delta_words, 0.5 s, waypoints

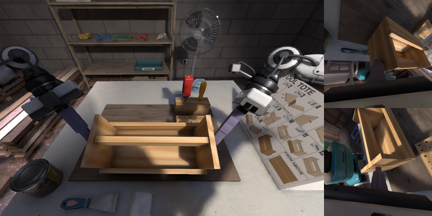R 166 328 212, -52 78 -36, 38 58 72, 0. L -224 328 218, 52 77 -36, 78 -25 58, 0. Base. Head 0 43. Camera 532, 0 68 73, 100 0 0

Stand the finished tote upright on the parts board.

R left 13 down 17 away 39 cw 1 tipleft 2 L right 10 down 17 away 37 tipright 1 open 1 B500500500 E501500
